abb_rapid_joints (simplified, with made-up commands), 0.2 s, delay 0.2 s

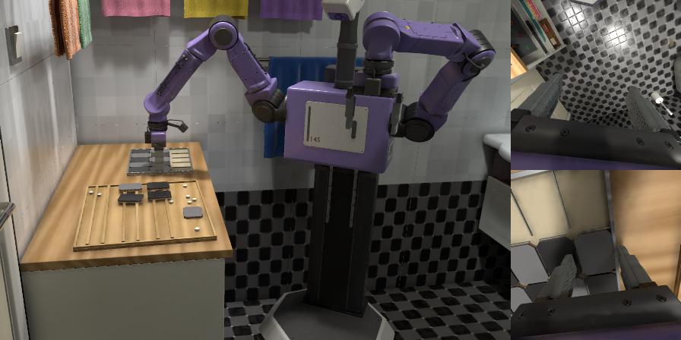R joints 157 18 -63 117 33 -45 -13, 234 -586 33, 0 1 -100, 83 55 0, 62. L joints 152 28 49 84 0 -116 77, 486 172 318, 0 0 -100, 0 100 0, 94. Torso joints 653. Base. Camera 1651 367 597, -87 -36 -33, -39 92 3
T_ROB_R: MoveAbsJ [156.8,18.5,-63.3,117.1,32.7,-44.8,-13.0], v10, fine, tool0;
T_ROB_R: g_MoveTo 62.1;
T_ROB_L: MoveAbsJ [152.2,27.6,48.6,83.7,0.3,-116.4,76.6], v10, fine, tool0;
T_ROB_L: g_MoveTo 94.0;
Set_torso [652.6];
Set_base [0.0,0.0,0.0];

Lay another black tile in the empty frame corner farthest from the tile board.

T_ROB_R: MoveAbsJ [154.6,11.5,-57.7,113.4,36.3,-53.4,-0.7], v200, fine, tool0;
T_ROB_L: MoveAbsJ [152.1,27.5,48.6,83.6,0.3,-116.4,76.6], v10, fine, tool0;
Set_base [0.1,0.0,0.0];
